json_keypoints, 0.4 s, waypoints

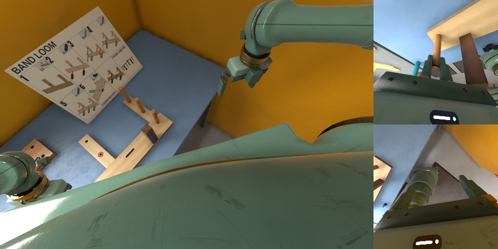R 349 -257 232, -2 0 -100, 1 -100 0, 110. L 161 385 113, -43 8 -90, -17 -99 -1, 17. Base. Camera 110 5 629, 37 -13 -92, -30 -95 2
{"right": {"points": [350.7, -256.7, 351.7, 348.0, -192.2, 231.4, 349.4, -322.2, 232.0]}, "left": {"points": [212.1, 375.0, 220.8, 157.7, 366.2, 112.6, 164.0, 403.0, 112.9]}, "base": [0.0, 0.0, 0.000]}

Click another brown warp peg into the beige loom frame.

{"right": {"points": [351.6, -258.5, 351.4, 348.9, -193.2, 231.6, 349.9, -323.2, 231.3]}, "left": {"points": [211.1, 375.4, 221.9, 159.2, 374.6, 113.2, 162.8, 394.3, 113.3]}}
